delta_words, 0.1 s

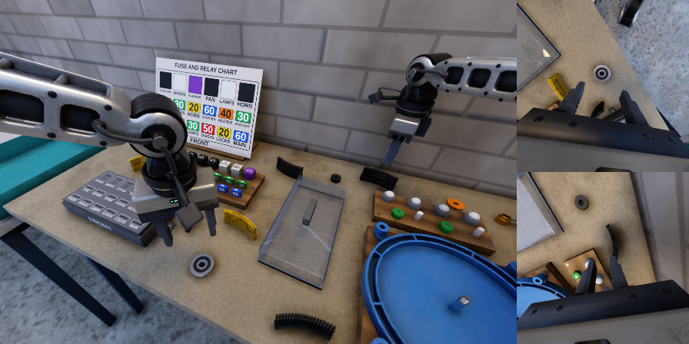R 342 326 471, 0 100 0, 58 0 82, 24. L -120 328 236, 0 100 0, -96 0 -29, 64. Base. Camera 446, 0 63 78, 100 0 0

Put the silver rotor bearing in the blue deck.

R right 0 L right 0 B500500500
